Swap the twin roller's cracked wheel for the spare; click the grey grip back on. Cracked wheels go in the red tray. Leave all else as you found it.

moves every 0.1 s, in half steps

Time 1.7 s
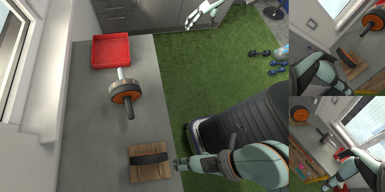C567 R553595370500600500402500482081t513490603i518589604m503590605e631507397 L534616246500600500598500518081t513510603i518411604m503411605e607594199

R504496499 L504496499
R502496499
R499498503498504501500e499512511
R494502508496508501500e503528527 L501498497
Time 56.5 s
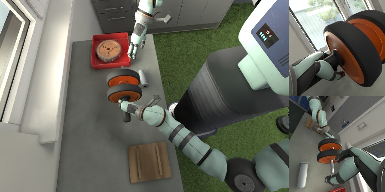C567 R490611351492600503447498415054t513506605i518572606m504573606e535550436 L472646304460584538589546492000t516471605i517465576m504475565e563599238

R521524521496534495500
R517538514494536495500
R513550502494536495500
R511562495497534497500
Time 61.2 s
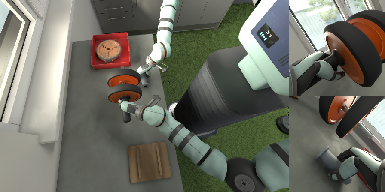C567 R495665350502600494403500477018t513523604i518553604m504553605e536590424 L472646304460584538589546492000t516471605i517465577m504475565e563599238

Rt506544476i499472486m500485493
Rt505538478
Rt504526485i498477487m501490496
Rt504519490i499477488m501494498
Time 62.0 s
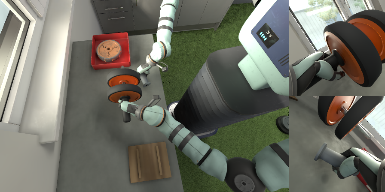C567 R495662350502600494403500477000t514537600i518544602m506539600e536590425 L472646304460584538589546492000t516471605i517465577m504475565e563599238

R498440509498504501500i498476486
R492422521496508499500
R477432549491514497500
R461452574486520496500e519444551
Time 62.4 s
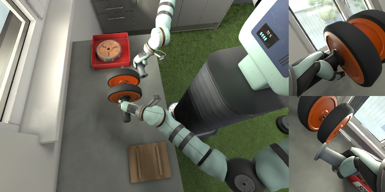C567 R492650356502599490401500483000t514537600i518544602m506539600e536581431 L472646304460584538589546492000t516471605i517465577m504475565e563599238

R453466583484524496500e522448546
R444470577485526498500e518458534
R429480550487522498500e500478508
R423488521489516499500e480496483
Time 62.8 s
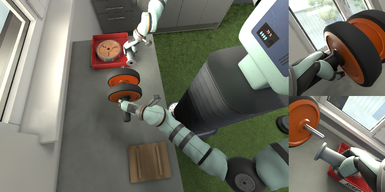C567 R479644371502598478400502501000t514537600i518544602m506539600e539572438 L472646305460584538589546492000t516471605i517465577m504475565e563599238

R436492502494510500500
R459494495498506501500
R482494495
hold
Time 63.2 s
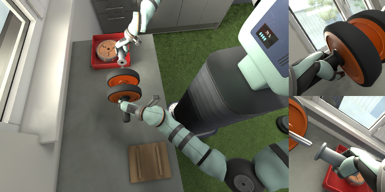C567 R468644371501597475400503506000t514537600i518544602m506539600e536573434 L472646304460584538589546492000t516471605i517465577m504475565e563599238

L506492498502500499500
Rt503526484m499496497 L504492499
hold
hold
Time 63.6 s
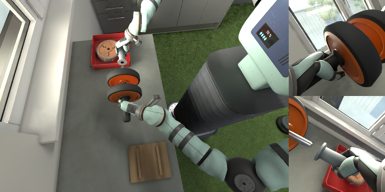C567 R468644371501597475400502506000t514537600i518544602m506539600e536573434 L472646304461584538589545492000t516471605i517465577m504475565e563599238

hold
R502494487500498500500
R503492474500496500500
R504492470
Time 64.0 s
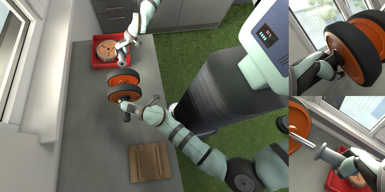C567 R468644369501597475400503505000t514537600i518544602m506539600e535573433 L472646304461584538589545492000t516471605i517465577m504475565e563599238

R506492471
R507494475
R507496475
R508496471
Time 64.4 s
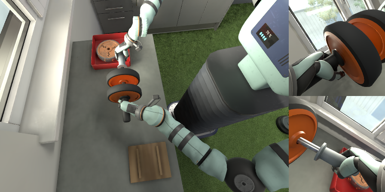C567 R469643363501597475400503504000t514537600i518544602m506539600e533575430 L472646304461584538589545492000t516471605i517465577m504475565e563599238

R508496464
R510494455
R510494449
R509494445
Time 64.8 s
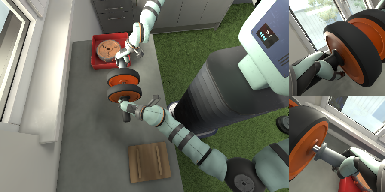C567 R470643352501597475400503504000t514537600i518544602m506539600e530578425 L472646304461584538589545492000t516471605i517465577m504475565e563599238

R509496445
R511496447e482510461
R511494451e483506463
R510494462t502526485m499496498
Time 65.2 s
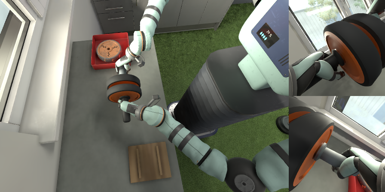C567 R472643341501597475400503504000t514537600i518544602m506539600e527580417 L472646304461584538589545492000t516471605i517465577m504475565e563599238

R509498472
R505496476
R506494477
R509494472
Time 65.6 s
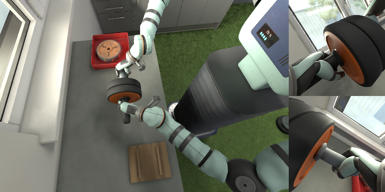C567 R472643337501597475400503505000t514537600i518544602m505538600e525582414 L472646303460583538589546492000t516471605i517466576m504475565e563599237

R508494471
R508494471t505530480i498478487
R509494472
hold
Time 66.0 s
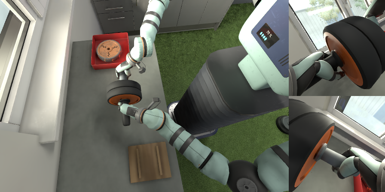C567 R472643335501597475400503505000t513537600i518544602m505538600e525582412 L472646302460583539589546493000t516471605i517466576m503475564e564599236

hold
hold
R506496486
R506496492
R506494498
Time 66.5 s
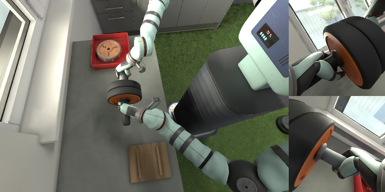C567 R472643336501597474400503505000t513537600i518544602m505538600e525582412 L472646302460583540589546493000t516471605i517466576m503475564e564599236

R504494505
R503496510
R501496512
R501496512
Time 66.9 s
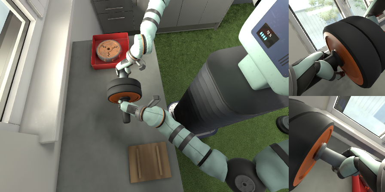C567 R472643338501597475400503504000t514537600i518544602m505538600e526582415 L472646304461583539589546492000t516471605i517465577m504475564e563599238

R501496512
hold
hold
hold
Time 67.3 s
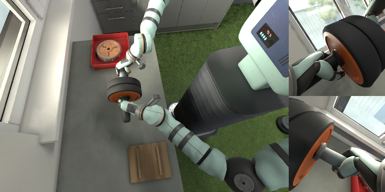C567 R472643339501597475400503504000t514537600i518544602m506538600e526582415 L472646305461584538589545492000t516471605i517465577m504475565e563599238

R497506505500496500500 L504504501502496499500
R493518506500490500500 L507516508502492499500
R487532514500486500500 L508528519502486499500e511534536
R485540521500484500500 L507534525500484500500e513540550
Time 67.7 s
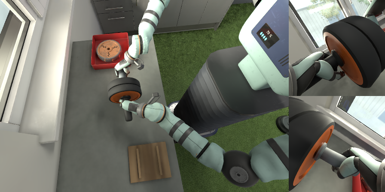C567 R470649342504597476400503496000t514537600i518544602m506538600e527583415 L473652307458584535589545499000t516471605i517465577m504475565e564603242

R491536517498488501500 L506534521500488500500e512534547
R497528509499494502500 L505528511501494502500e508522533
R501520502 L506520505e504512522
R501512498 L504510501e502506514
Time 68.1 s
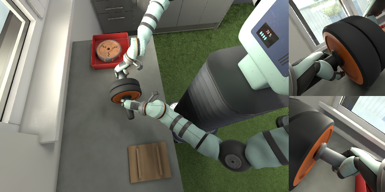C567 R468656344504597475400502491000t514537600i518544602m506538600e528585415 L473659310456584533589545503000t516471605i517465577m504475565e567609250

R503504497 L503502497e498502507
L506498498502500499500
hold
hold
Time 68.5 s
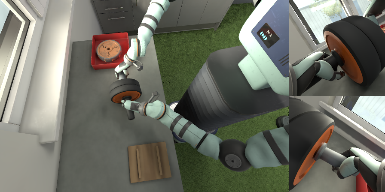C567 R468656344504597475400502491000t514537600i518544602m506538600e528586415 L473659309456584533589545503000t516471605i517465577m504475565e567610251

Rt503523486i498483491m499497498 L502496499498498499500m501500495
Rt501508497i499494498m500499500 L501496498496494499500t500499500i500500499m500500498
Rt500499500i500501500m500501500 L503496497494492500500t500501500i500499500m500499500
Rt500499500i500501500 L503498497493490498500t500502500i500499501m500499500
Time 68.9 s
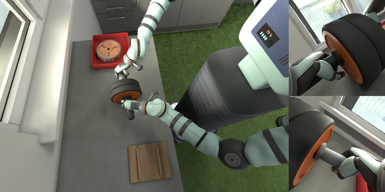C567 R468656344504597475400502491000t514535600i518546603m506539601e528586415 L473659309456585529589545505000t516471605i517465577m504475566e567610251

Rt500499500i500501500m501502500 L503498495491490498500t500502500i500499501m500498500
Rt500499500i500501500m501503500 L501498496489488497500t500503500i501498501m500498500
Rt499492502i500507501m502511502 L503498495489486497500t498510500i502491513m501494513
Rt498480504i500515502m501518504 L503496495489486497500t497517500i502477524m501475530
